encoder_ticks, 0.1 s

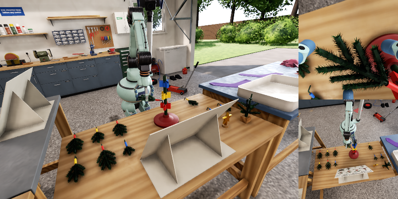R joints 26 16 116 0 43 -57, 342 -191 167, -8 -4 -100, 85 53 -9, 102, tips 0 -59 147, 51 29 147, -51 29 147. Torso joints 212. Base. Camera 1012 -662 537, -72 54 -43, 63 77 -8
2339,2224,3367,2053,2536,1394,102,0,-59,147,51,29,147,-51,29,147,212,0,0,2048

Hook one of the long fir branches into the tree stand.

2339,2230,3368,2053,2529,1393,87,0,-50,147,39,22,147,-40,23,147,212,0,0,2048
